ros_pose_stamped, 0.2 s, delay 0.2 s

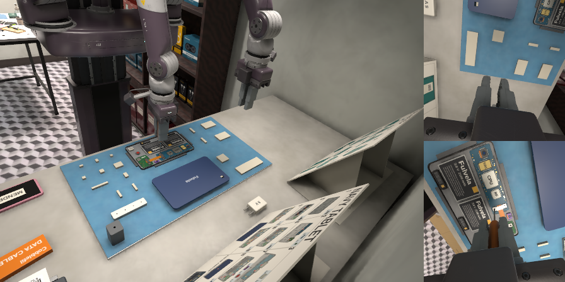R 387 -13 95, 0 0 -100, 99 -15 0, 16. L 514 201 217, 0 0 -100, -100 1 0, 14. Base. Camera 932 -361 578, -55 58 -60, 64 75 14
right_pose: {position: {x: 0.3875, y: -0.0133, z: 0.0946}, orientation: {x: 0.758, y: 0.652, z: 0.001, w: 0.002}}
right_gripper: {position: 0.0161}
left_pose: {position: {x: 0.5141, y: 0.2007, z: 0.2166}, orientation: {x: -0.703, y: 0.711, z: 0.000, w: 0.001}}
left_gripper: {position: 0.0142}
base: {forward: 0.0000, left: 0.0000, turn_left: 0.000}

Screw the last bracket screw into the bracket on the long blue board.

right_pose: {position: {x: 0.3894, y: -0.0144, z: 0.0926}, orientation: {x: 0.975, y: 0.223, z: 0.000, w: 0.002}}
right_gripper: {position: 0.0090}
left_pose: {position: {x: 0.5144, y: 0.2006, z: 0.2165}, orientation: {x: -0.703, y: 0.711, z: 0.001, w: 0.001}}
base: {forward: 0.0000, left: -0.0001, turn_left: 0.000}
